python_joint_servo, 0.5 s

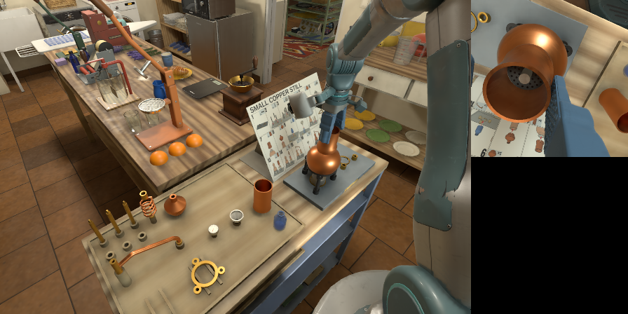R joints 50 34 98 0 48 -47, 394 -436 236, -1 0 -100, 5 100 0, 71. Torso joints 312. Base. Camera 148 234 738, 52 -55 -66, -74 -67 -3
arm.servo_j([0.874, 0.601, 1.712, -0.003, 0.831, -0.824])
arm.gripper.move(0.071)
torso.move(0.312)
base.move(0.000, 0.000, 0.000)

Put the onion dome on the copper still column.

arm.servo_j([0.866, 0.555, 1.702, -0.003, 0.886, -0.816])
